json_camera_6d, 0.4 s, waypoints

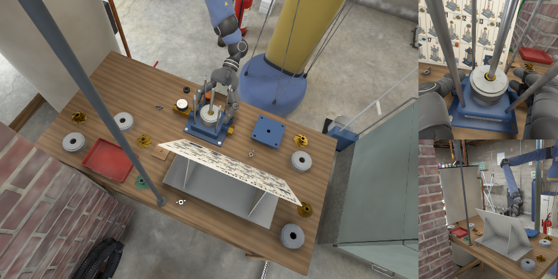R 10 -102 930, -38 93 2, -93 -38 1, 98, tips 0 -60 176, 15 61 178, -15 58 178. Base. Camera 900, 6 -41 -91
{"arm": {"position": [0.010, -0.102, 0.930], "rotation": [-0.016, 0.011, -1.000, -0.926, -0.378, 0.010], "gripper": 0.098, "thumb": [0.000, -0.060, 0.176], "index": [0.015, 0.061, 0.178], "middle": [-0.015, 0.058, 0.178]}, "base": [0.000, 0.000, 0.000]}

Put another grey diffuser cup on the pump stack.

{"arm": {"position": [0.011, -0.111, 0.909], "rotation": [-0.016, 0.011, -1.000, -0.926, -0.378, 0.010], "gripper": 0.096, "thumb": [0.000, -0.060, 0.176], "index": [0.015, 0.058, 0.178], "middle": [-0.015, 0.059, 0.179]}, "base": [0.000, 0.000, 0.000]}
